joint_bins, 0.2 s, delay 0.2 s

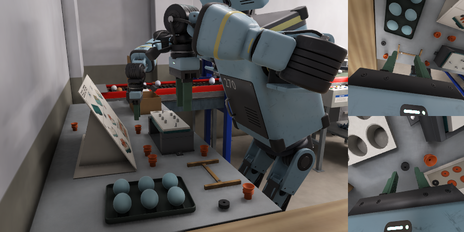R joints 130 48 -125 109 -85 66 72, 465 -266 61, 1 0 -100, 27 96 0, 44. L joints 115 61 -74 114 101 -107 55, 423 308 239, -1 0 -100, -1 -100 0, 46. Torso joints 452. Base. Camera 643 988 404, -26 -93 -27, -96 28 -2

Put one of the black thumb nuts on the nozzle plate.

122 126 126 125 123 123 129 103 128 128 128 128 128 128 128 107 128 128 128 128
